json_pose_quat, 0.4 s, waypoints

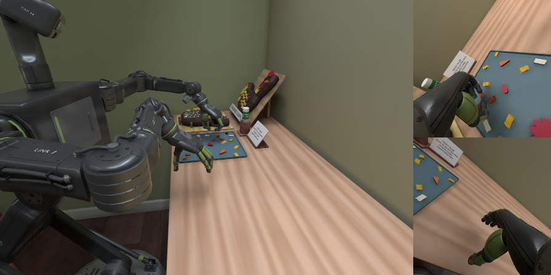R 401 70 87, -1 0 -100, 98 20 -1, 88, tips 15 -5 124, 21 98 125, 4 98 126, -12 99 122, -28 99 105. L 429 444 55, -2 1 -100, -95 30 2, 9, tips 18 -30 106, 18 -64 108, 7 -43 74, -10 -40 66, -21 -39 60. Base. Camera 538 -524 461, -13 90 -41, 99 13 -4
{"right": {"position": [0.401, 0.070, 0.087], "rotation": [0.002, -0.633, -0.774, 0.003], "gripper": 0.088, "thumb": [0.015, -0.005, 0.124], "index": [0.021, 0.098, 0.125], "middle": [0.004, 0.098, 0.126], "ring": [-0.012, 0.099, 0.122], "little": [-0.028, 0.099, 0.105]}, "left": {"position": [0.429, 0.444, 0.055], "rotation": [0.005, 0.590, -0.807, -0.009], "gripper": 0.009, "thumb": [0.018, -0.030, 0.106], "index": [0.018, -0.064, 0.108], "middle": [0.007, -0.043, 0.074], "ring": [-0.010, -0.040, 0.066], "little": [-0.021, -0.039, 0.060]}, "base": [0.000, 0.000, 0.000]}

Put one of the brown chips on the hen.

{"right": {"position": [0.400, 0.070, 0.087], "middle": [0.004, 0.099, 0.125], "little": [-0.028, 0.100, 0.105]}, "left": {"position": [0.433, 0.443, 0.000], "rotation": [0.003, 0.600, -0.800, -0.010], "gripper": 0.010, "index": [0.017, -0.064, 0.108], "little": [-0.022, -0.039, 0.059]}}
